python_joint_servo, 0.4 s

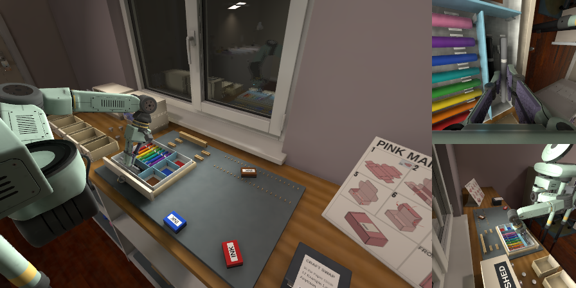R joints -85 107 103 104 68 104 75, 510 287 62, -52 1 -86, -86 0 52, 11. Torso joints 585. Base. Camera 207 -396 563, 67 51 -54, 61 -79 0
arm.servo_j([-1.484, 1.873, 1.791, 1.812, 1.189, 1.819, 1.312])
arm.gripper.move(0.011)
torso.move(0.585)
base.move(0.000, 0.000, 0.000)

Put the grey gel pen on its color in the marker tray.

arm.servo_j([-1.499, 1.858, 1.808, 1.837, 1.210, 1.799, 1.306])
arm.gripper.move(0.008)
